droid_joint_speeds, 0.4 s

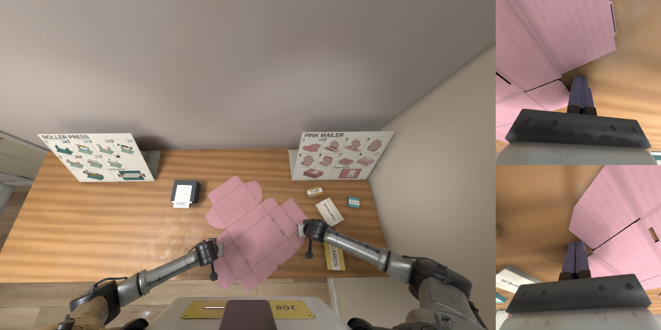R joints 5 50 -68 102 25 -58 61, 211 -280 14, 0 0 -100, -1 100 0, 0. L joints -7 36 -65 106 8 -70 68, 132 159 12, 0 0 -100, -1 100 0, 0. Torso joints 684. Base. Head 0 69. Camera 216 0 907, 36 0 -93, 0 -100 0

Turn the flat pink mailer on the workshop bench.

[-0.47, -0.03, -0.10, 0.25, -0.65, -0.06, 0.46, 0.95, 0.14, 0.08, 0.09, -0.06, 0.22, 0.05, -0.15, 1.00, 0.000, 0.000, 0.000, 0.000, 0.00, 0.00]
